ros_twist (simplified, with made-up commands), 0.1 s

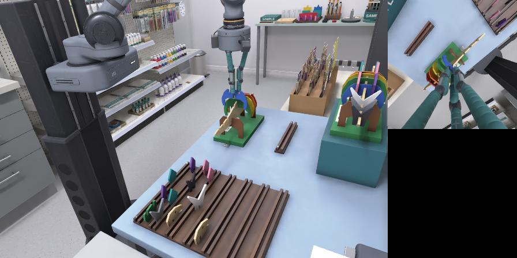R 538 98 996, 0 0 -100, -27 -96 0, 11. Base. Camera 696 -759 1342, -31 81 -49, 95 30 -9

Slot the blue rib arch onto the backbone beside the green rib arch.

twist: {linear: {x: -0.001, y: 0.009, z: -0.065}, angular: {x: 0.00, y: 0.00, z: 0.00}}
gripper: {position: 0.000}
cmd_vel: {linear: {x: 0.000, y: 0.000}, angular: {z: 0.00}}
